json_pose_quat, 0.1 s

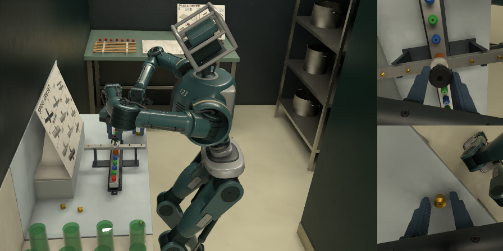R 294 -234 15, 0 0 -100, -87 49 0, 31. L 392 10 143, -1 1 -100, -93 37 1, 32. Base. Camera 311 1460 1043, -13 -86 -50, -99 12 6
{"right": {"position": [0.294, -0.234, 0.015], "rotation": [0.002, 0.505, -0.863, 0.000], "gripper": 0.031}, "left": {"position": [0.392, 0.010, 0.143], "rotation": [0.003, 0.563, -0.827, -0.005], "gripper": 0.032}, "base": [0.000, 0.000, 0.000]}

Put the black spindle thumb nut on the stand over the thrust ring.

{"left": {"position": [0.392, 0.010, 0.133], "rotation": [0.002, 0.562, -0.827, -0.004], "gripper": 0.000}}
